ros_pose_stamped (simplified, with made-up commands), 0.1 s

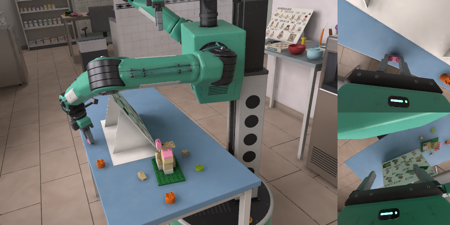R 260 -5 467, 0 0 -100, 0 100 0, 110. L 609 81 22, -16 -10 -98, -54 84 0, 30. Base. Camera 338 1199 645, -7 -90 -43, -99 11 -6
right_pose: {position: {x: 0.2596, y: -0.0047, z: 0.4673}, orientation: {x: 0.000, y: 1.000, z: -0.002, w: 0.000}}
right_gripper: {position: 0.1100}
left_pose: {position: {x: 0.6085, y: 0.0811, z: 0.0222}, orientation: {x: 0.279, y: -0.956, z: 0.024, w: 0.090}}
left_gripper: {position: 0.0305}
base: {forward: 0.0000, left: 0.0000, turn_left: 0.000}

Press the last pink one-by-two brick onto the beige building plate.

right_pose: {position: {x: 0.2594, y: -0.0048, z: 0.4673}, orientation: {x: 0.000, y: 1.000, z: -0.002, w: 0.000}}
left_pose: {position: {x: 0.6096, y: 0.0811, z: 0.0439}, orientation: {x: 0.277, y: -0.956, z: 0.024, w: 0.090}}
left_gripper: {position: 0.0000}
base: {forward: -0.0002, left: 0.0001, turn_left: 0.000}
